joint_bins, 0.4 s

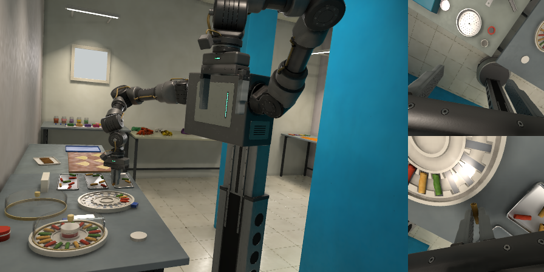R joints 73 70 -111 121 -60 -24 -77, 320 -429 59, 0 0 -100, 54 -84 0, 10. L joints 148 39 -139 97 -81 40 132, 489 403 486, 0 0 -100, 0 -100 0, 110. Torso joints 851. Base. Camera 1010 930 509, -67 -74 -13, -75 66 9

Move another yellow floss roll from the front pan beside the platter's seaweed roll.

125 95 132 122 120 124 139 23 128 128 128 128 128 128 129 255 128 128 128 128
